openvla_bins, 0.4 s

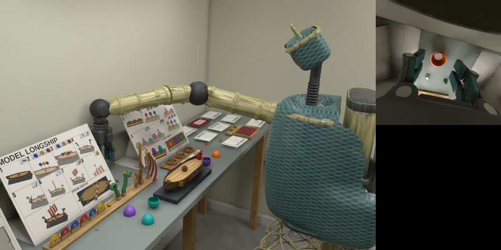R -367 152 1589, -2 94 33, 49 -28 82, 68. Base. Camera 756, 2 -94 -33

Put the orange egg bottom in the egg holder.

128 136 130 127 130 129 154 128 128 128
